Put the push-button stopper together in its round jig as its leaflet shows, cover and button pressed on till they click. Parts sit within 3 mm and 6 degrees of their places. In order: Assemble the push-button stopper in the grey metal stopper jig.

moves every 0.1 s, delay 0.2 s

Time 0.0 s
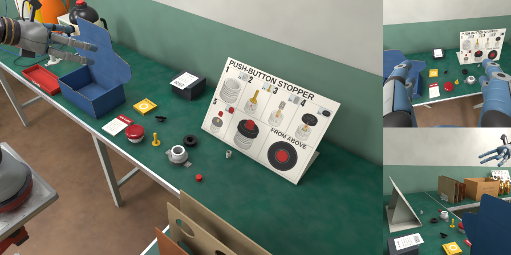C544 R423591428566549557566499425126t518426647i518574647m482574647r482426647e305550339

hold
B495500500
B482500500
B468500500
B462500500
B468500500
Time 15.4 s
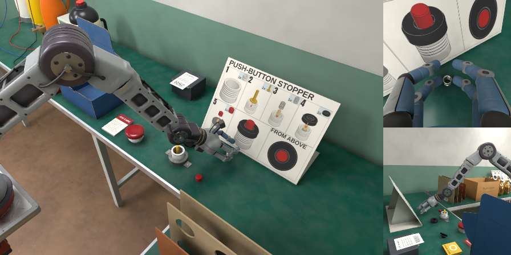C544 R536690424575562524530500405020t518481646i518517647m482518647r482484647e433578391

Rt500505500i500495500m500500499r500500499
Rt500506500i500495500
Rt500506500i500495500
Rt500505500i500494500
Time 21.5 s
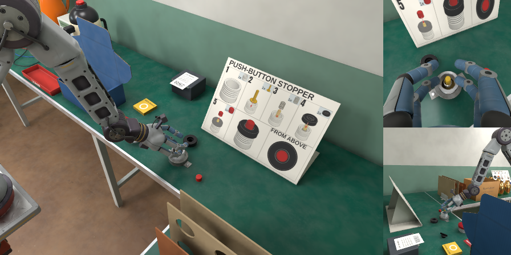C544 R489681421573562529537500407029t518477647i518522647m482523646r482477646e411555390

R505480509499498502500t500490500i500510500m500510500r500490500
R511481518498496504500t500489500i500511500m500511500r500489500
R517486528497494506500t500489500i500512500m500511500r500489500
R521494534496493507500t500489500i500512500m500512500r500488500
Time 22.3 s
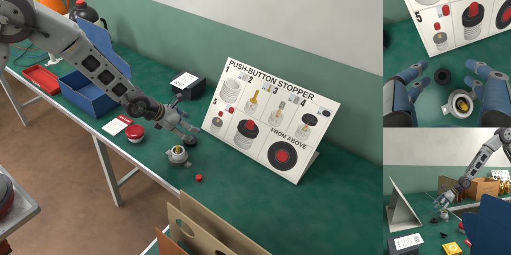C544 R498675437562572532547499412072t518456647i518544647m482544647r482456647e408553392

R503517506
R501513502
R500507500
hold
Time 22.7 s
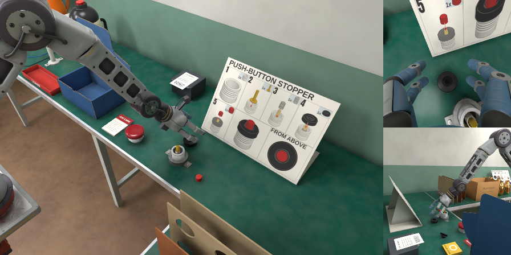C544 R501682442558574534551500414077t518453647i518546647m482546647r482454646e414559396

hold
hold
R500503500t500501500i500499500m500499500r500501500
R500508500
R500514500t500503500i500496500m500495500r500505500
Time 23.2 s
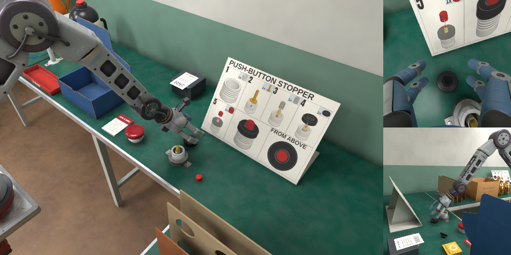C544 R501683441558574534551500414077t518453647i518547647m482546647r482454646e415560396

R500517500t500507500i500490500m500490500r500511500
R500517500t500502500i500498500m500499500r500501500
R500514500t500504500i500494500m500495500r500505500
R500510500t500499500i500503500m500503500r500497500
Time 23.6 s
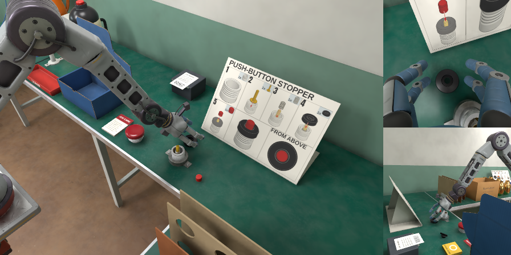C544 R501689441558574534551500414067t518458647i518541647m482540647r482460646e418563398

R500507500r500498500
R500503500
R500502500r500498500
hold
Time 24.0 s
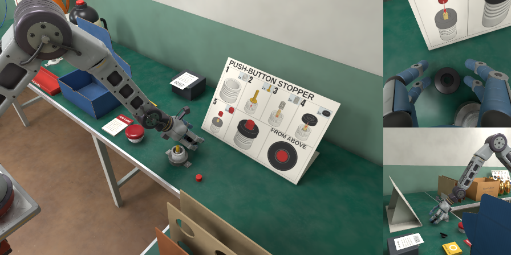C544 R501693441558574534551500414068t518458647i518542647m482542647r482459646e420566399

hold
Rt500502500i500499500m500498500r500502500
Rt500505500i500495500m500495500r500506500
Rt500508500i500492500m500491500r500509500
Rt500510500i500489500m500489500r500511500
Rt500505500i500495500m500495500r500505500
Rt500505500i500495500m500495500r500505500
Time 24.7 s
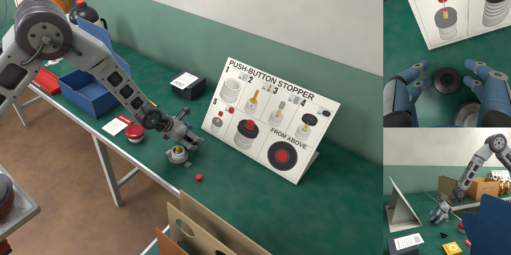C544 R501693441558574534551500414061t518462647i518539647m482538647r482462646e420566399

Rt500503499i500496499m500495499r500505499
Rt500510497i500485496m500484496r500516496
R500499500t500517494i500475492m500473492r500527492
R500491500t500515495i500478493m500473492r500527492
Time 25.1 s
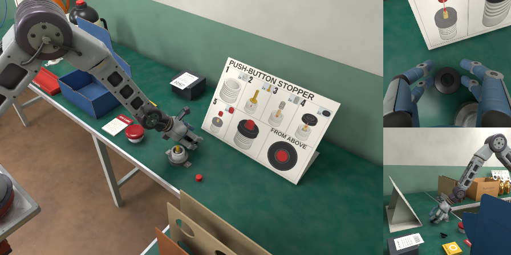C544 R501693441558574534551500414046t518470647i518532647m482534647r482467647e420566399

R500481500t500492503i500510503m500497501r500503501
R500470500500501500500t500486505
R499463497500504500500t500487504m500496501
R494458489500506500500r500505500
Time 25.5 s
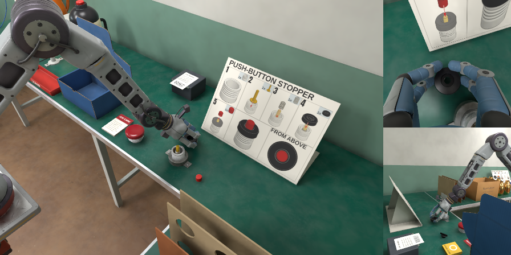C544 R501690441558574534551500414013t518483643i518512641m482533646r482468646e418564398

R488459479500507500500m500494499r500506499
R483472470500507500500m500493499
R481488465500506501500m500493498r500507499
R483501467500504501500m500492498r500507498
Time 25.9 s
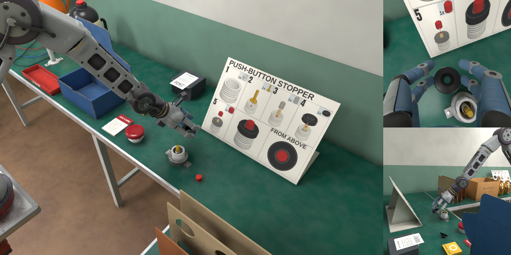C544 R499674437560574530544500410043t518470647i518529646m482533648r482467648e408553393

R486504473500503500500r500508498
R490509482m500491498
R494509490r500509498
R498507496r500510498
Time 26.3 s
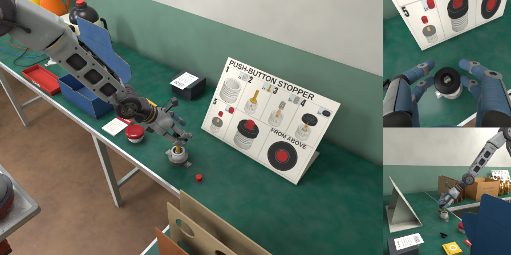C544 R492671424562574526538500408044t518470647i518530647m482533647r482467647e403548387

Rm500490498
Rr500511498
R500500500m500489498
Rr500512498
R500502500m500488498
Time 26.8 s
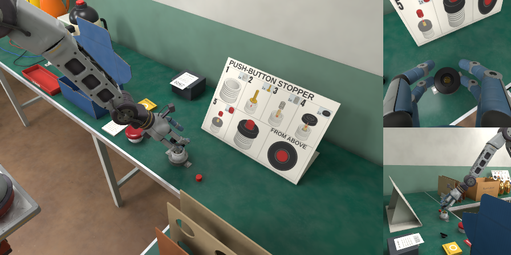C544 R490674421562574525538500407044t518470647i518530647m482533647r482467647e404548386

R500505500m500488497r500513497
R500506500m500487497
R500506500r500514497
R500506500
R500506500m500486497r500515497
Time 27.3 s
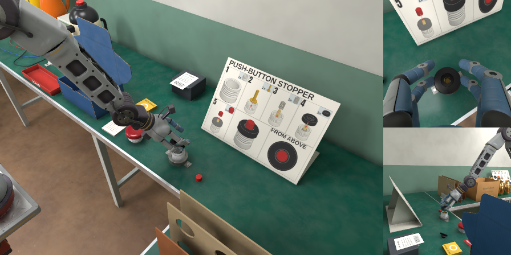C544 R490675421562574525538500407044t518470647i518530647m482532647r482467647e405549387

R500505500
R500506500m500485497
R500506500r500516497
R500506500m500484497
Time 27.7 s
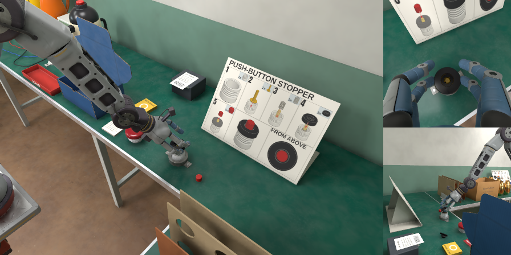C544 R490678421562574525538500407044t518470647i518530647m482532647r482468647e406550387

R500506500m500484496r500517496
R500506500m500483496
R500505500
R500505500r500518496
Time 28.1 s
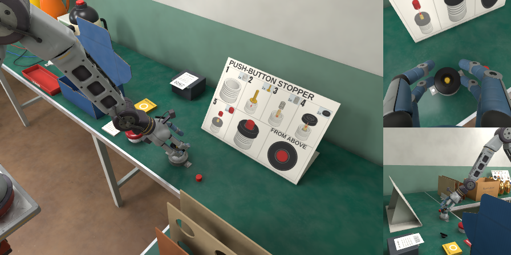C544 R490680421562574525538500407044t518470647i518530647m482532647r482468647e408552388

Rm500482496
Rr500519496
R500501500m500481496
hold
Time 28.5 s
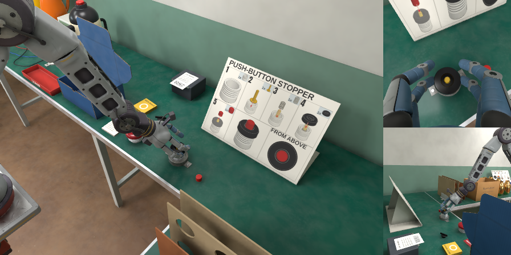C544 R490682421562574525538500407044t518470647i518530647m482532647r482468647e409553388

Rt500498500i500502500m500483496r500518496
Rt500494500i500506500m500486497r500514497
Rt500491500i500509500m500491497r500510497
Rt500492500i500509500m500493498r500507498
Rt500495500m500495498r500505498
Rm500496499r500504499
Rm500497499r500503499
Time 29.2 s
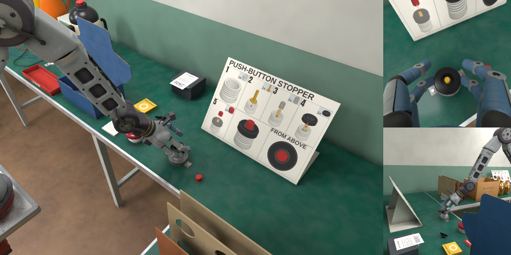C544 R490682421562574525538500407059t518462647i518537647m482533646r482467646e410553388

Rm500499499r500501499
Rm500500499r500500499
Rm500501500r500499500
Rm500502501r500498501
Rm500503501r500497501
R500499500m500504501r500496501
R499494499m500504500r500496500
R498489499t500502500i500498500m500501500r500499500
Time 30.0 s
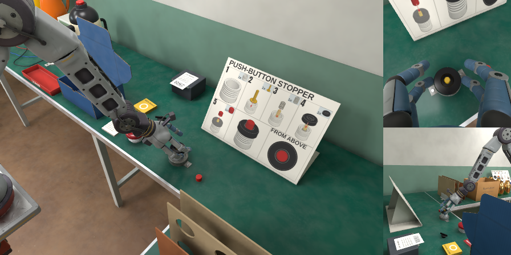C544 R490682421562574525538500407064t518460647i518540646m482536646r482464646e410553389

R498487499t500503500i500496500m500495500r500505500
R499489499t500510498i500486498m500484498r500515498
R499493499t500501500i500499500m500499500r500501500
Rm500504500r500496500
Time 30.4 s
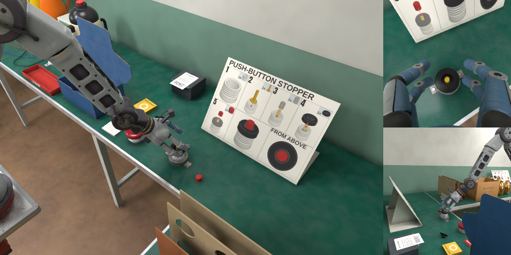C544 R490678421562574525538500407059t518462647i518538646m482536646r482464646e407551387

Rm500508501r500492501
Rt500502500i500498500m500498500r500502500
Rt500507500i500492500m500492500r500508500
Rt500510500i500489500m500488500r500512500
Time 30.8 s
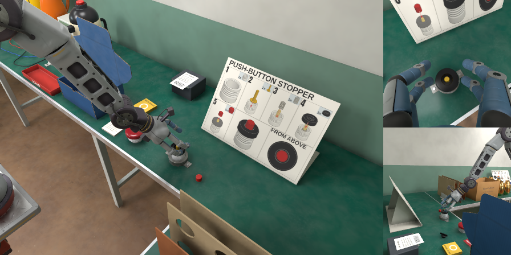C544 R489677420562574525538500407058t518463647i518537646m482536646r482464646e406549387

Rt500511500i500489500m500490500r500510500
Rt500504499i500495499m500496499r500504499
Rt500511497i500485496m500486496r500515496
Rt500502500i500499500m500499500r500502500
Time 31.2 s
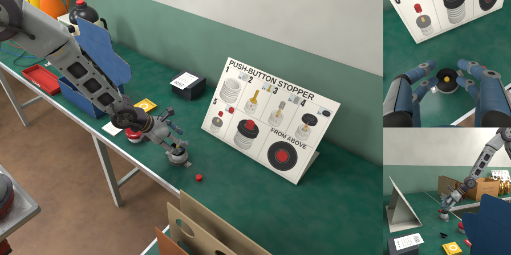C544 R489677420562574525538500407035t518474647i518526646m482525646r482475646e406549387

Rt500503500i500495500m500496500r500504500
Rt500510497i500486496m500486496r500513496
R500502500t500499501i500502501m500503501r500497501
R500505500r500494502
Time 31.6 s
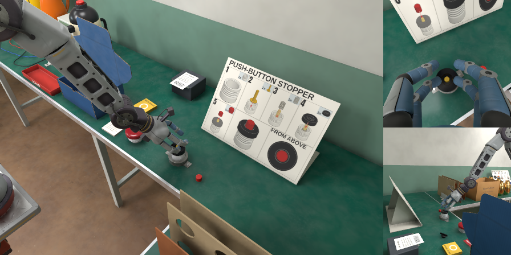C544 R489677420562574525538500407025t518479646i518520645m482519645r482481645e406549387

R500507500m500510503
R500506500
R500507500
R500509500m500503501r500496501
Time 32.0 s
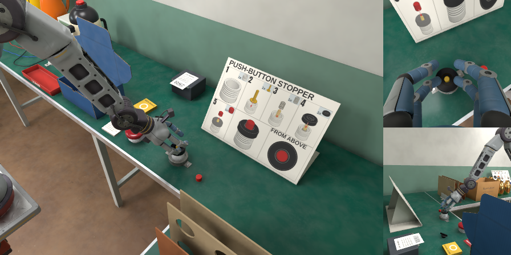C544 R489678420562574525538500407027t518478647i518521646m482520646r482480646e407550387

R500510500m500503502
R500511500m500504502r500496502
Rr500495503
R499511500m500505503r500495503
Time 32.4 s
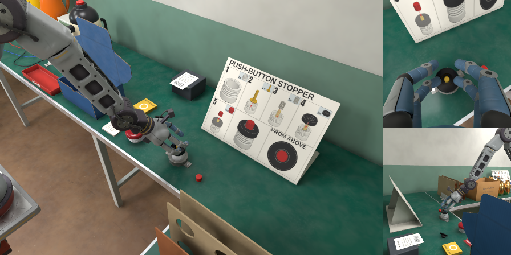C544 R490679420562574526538500407028t518478647i518522646m482520645r482480645e407551387

Rr500494503
Rm500506503
R500509500t500498500i500502500m500508503r500491503
R500502499t500495500i500506500m500513503r500487503
R502494497500501500500t500493500i500508500m500517503r500482503
R510487488500503498500m500518502r500482502
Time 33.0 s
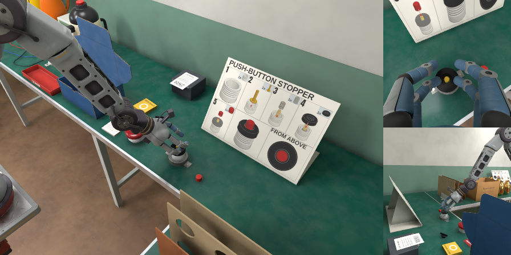C544 R490679420562574526538500407029t518477647i518522646m482520645r482480645e407551387

R519483479501505496500m500505500r500494500
R526487469502506495500m500497499r500504499
R530495463502508494500m500494499r500507499
R530505463502508494500m500495499
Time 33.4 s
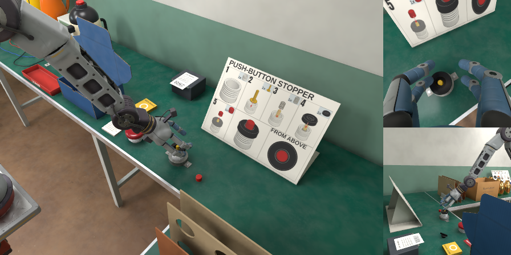C544 R493674416565573523534500406043t518470647i518530646m482537648r482463648e406549384

R526513469501507495500r500503499
R518520477501506496500
R511522486500504497500
R505520493500502498500
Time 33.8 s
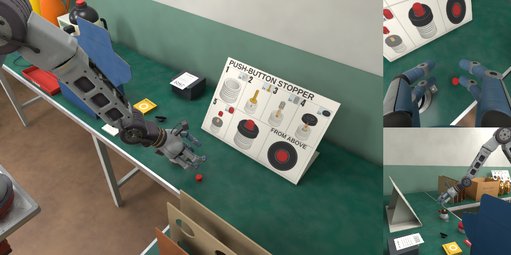C544 R506675402572567518524500403044t518470647i518530646m482531647r482469647e413553379

R502515498
R500508499
R500503500
hold
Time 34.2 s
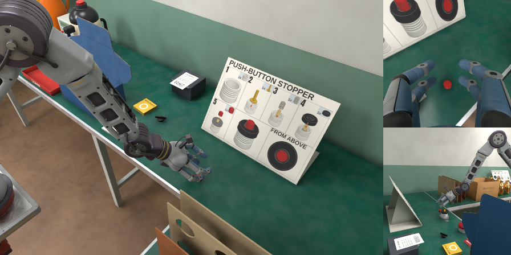C544 R509683398574565516521500402044t518470647i518530646m482530647r482470647e420559379

hold
R500503500t500501500i500499500m500499500r500501500
R500507500t500502500m500498500r500502500
R500512500t500503499i500496499m500495499r500504499
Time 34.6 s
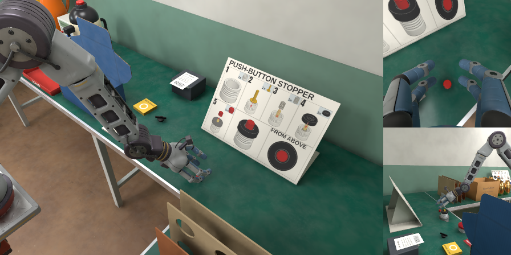C544 R509684398575565516521500402044t518470647i518530646m482530647r482470647e420559379

R499515500t500508498i500489498m500488497r500512498
R499515500t500501500i500498500m500499500r500501500
R499512501t500505499i500494499m500494499r500506499
R500508501t500498501i500503501m500504501r500496501
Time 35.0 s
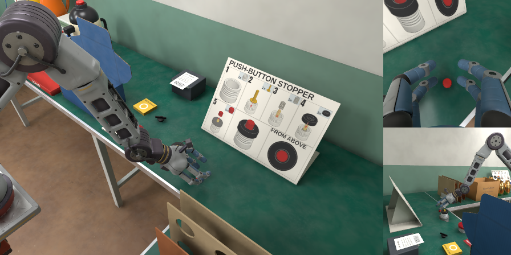C544 R509688398575565516521500402036t518474646i518526646m482525646r482475646e423562380

R500506500i500502501
R500504500
hold
R500500500
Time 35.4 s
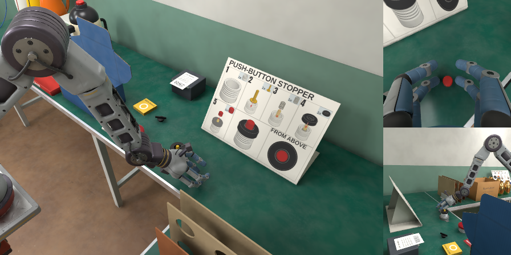C544 R508692398575565516521500402033t518475646i518525646m482524646r482476646e425565380

hold
Rt500502500i500499500m500499500r500501500
Rt500505500i500495500m500496500r500505500
hold
Rt500505500i500495500m500496500r500504500
Rt500505500i500495500m500496500r500504500
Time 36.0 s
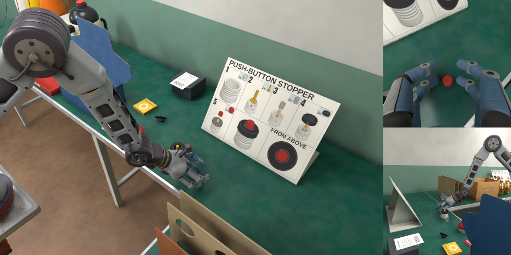C544 R508693398575565516521500402032t518476647i518524646m482525646r482475646e426565380

Rt500505500i500495500m500496500r500504500
Rt500505500i500495500m500496500r500504500
Rt500505500i500495500m500496500r500504500
Rt500505500i500495500m500496500r500504500
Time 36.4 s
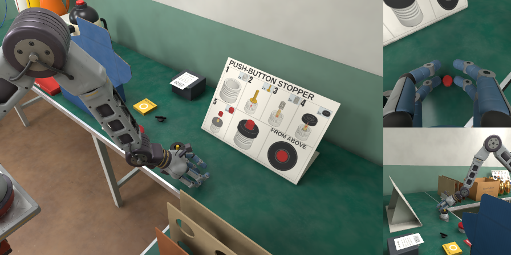C544 R508693398575565516521500402019t518483647i518518647m482520646r482481646e426565380

Rt500505500i500495500m500499500r500501500
Rt500505500i500495500m500501500r500499500
Rt500505500i500495500
Rt500505500i500495500
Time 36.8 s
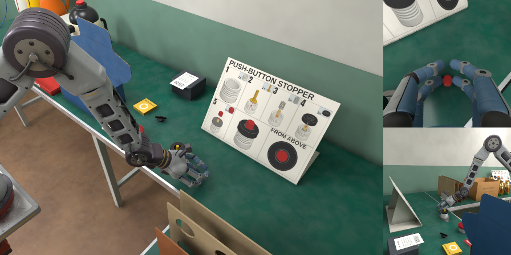C544 R508693398575565516521500402007t518489647i518513647m482518647r482483647e426565380

Rt500504500i500495500
Rt500502499i500496499m500496499r500504499
Rt500509495i500486493m500485495r500515495
R500499500t500502500i500496499m500497500r500503500
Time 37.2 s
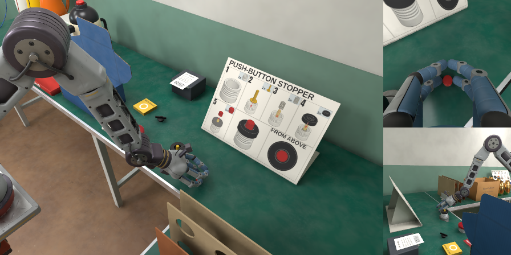C544 R508693398575565516521500402000t518494647i518508647m482519647r482482647e426565380

R500492500t500503499i500495498m500497499r500503499
R500483500i500494498m500496499r500504499
R500473500500499500500t500504498r500505498
R499467502500497500500
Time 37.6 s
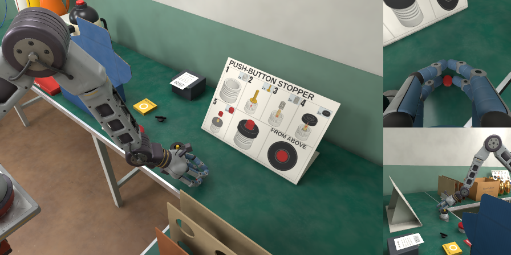C544 R508691398575565516521500402000t518494647i518507647m482517647r482483647e425564380

R494461507500495500500
R488461515500494501500t500503498i500495497
R480470525500493501500
R475482532500493500500
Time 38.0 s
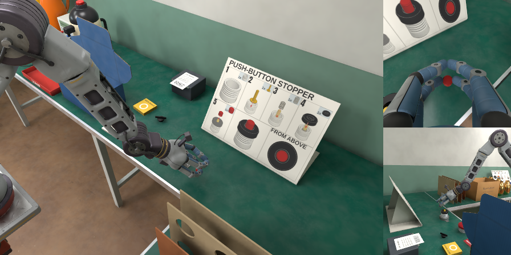C544 R507678399574565519524500403000t518495647i518507647m482517647r482484646e416556378

R473493534500494500500i500495498
R475499532500495500500
R479504527500496500500
R483506521
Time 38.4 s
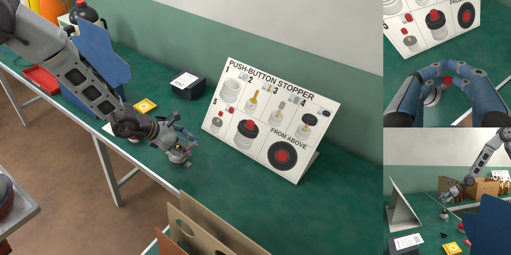C544 R498669411572565525533500406000t518495646i518507646m482517647r482484646e406548381

R489508514501499500500t500502498i500495498
R494509508t500502498
R498506503t500502499
hold
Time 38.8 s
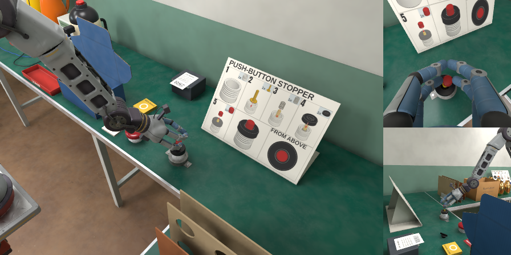C544 R490672420571565528537500407000t518494646i518507646m482517647r482484646e404548386

R500500500
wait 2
R499502500
R499504500
R499505501
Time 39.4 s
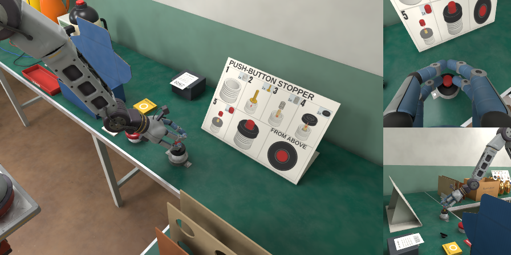C544 R490673421571565528537500407000t518494646i518507646m482517647r482484646e405549387

R500505500
R500505500
R500505500
R500505500
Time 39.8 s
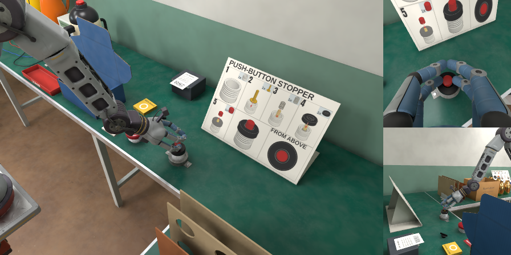C544 R490675421571565528537500407000t518494646i518507646m482517647r482484646e406550388

R500505500i500496499
hold
hold
Ri500496498
